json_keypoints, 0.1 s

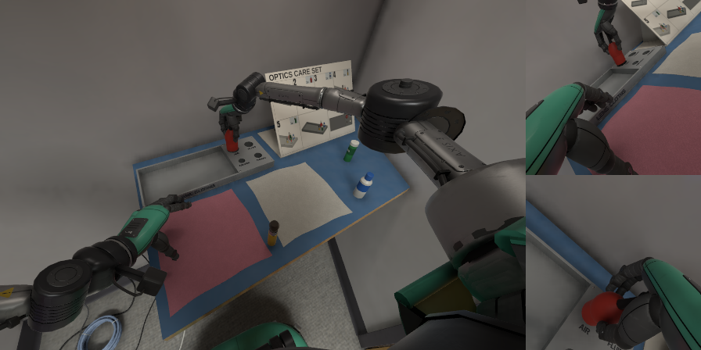R 698 -165 100, 0 0 -100, 97 26 -1, 40, tips 16 19 124, 24 73 125, 6 73 125, -10 42 57, -22 41 52. L 401 43 76, 25 -33 -91, -84 39 -37, 96, tips 15 12 123, 21 -106 124, 4 -106 125, -13 -107 122, -28 -104 102. Base. Head -23 40. Camera 126 -32 494, 63 -29 -71, -38 -92 4
{"right": {"points": [698.7, -164.2, 219.8, 669.4, -172.5, 100.0, 727.1, -157.0, 99.7], "thumb": [15.5, 18.5, 124.0], "index": [23.7, 73.1, 125.5], "middle": [5.9, 73.5, 125.2], "ring": [-10.4, 41.9, 57.4], "little": [-21.8, 41.2, 52.3]}, "left": {"points": [370.9, 82.9, 185.6, 351.7, 66.1, 54.8, 449.5, 20.8, 97.7], "thumb": [15.1, 12.1, 123.1], "index": [21.1, -105.7, 124.2], "middle": [4.0, -106.2, 125.3], "ring": [-12.5, -106.9, 121.6], "little": [-28.2, -104.4, 102.2]}, "base": [0.0, 0.0, 0.000], "head": [-0.393, 0.696]}

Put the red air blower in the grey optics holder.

{"right": {"points": [705.3, -163.7, 222.3, 678.3, -170.5, 103.4, 722.0, -158.8, 101.4], "thumb": [15.3, 24.2, 123.5], "index": [22.9, 71.1, 124.6], "middle": [5.8, 70.2, 124.6], "ring": [-10.6, 42.1, 57.2], "little": [-21.2, 40.4, 52.9]}, "left": {"points": [371.1, 82.8, 185.7, 351.9, 66.0, 54.9, 449.7, 20.7, 97.8], "thumb": [15.1, 12.0, 123.1]}, "base": [0.1, -0.1, 0.000], "head": [-0.391, 0.694]}
